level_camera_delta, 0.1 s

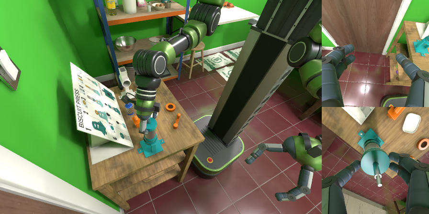R -41 463 322, 3 99 11, 26 -11 96, 54, tips 0 -37 145, 12 34 146, -12 34 147. L 287 420 118, -74 57 -35, -43 0 90, 82, tips 0 50 146, 12 -49 147, -12 -49 147. Base. Camera 662, 1 76 66, 100 -1 0

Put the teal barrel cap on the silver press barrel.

R501500499500435500506t500497500i500503500m500502500 L500500500500500500501t500500500i500500500m500500500 B500500500
